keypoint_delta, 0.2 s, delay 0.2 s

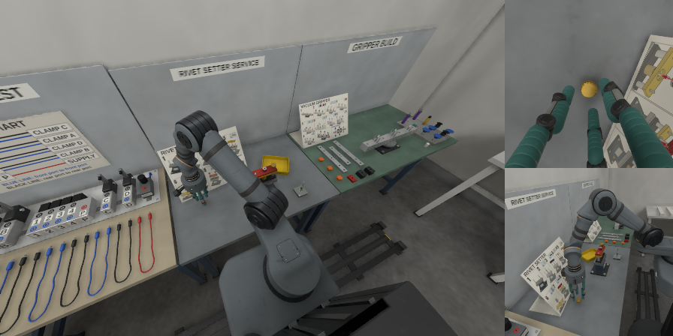R -260 769 454, 0 100 1, -100 0 4, 43. Camera 823, 0 75 66, 100 0 0

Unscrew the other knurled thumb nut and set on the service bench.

R519420506493501477504500522
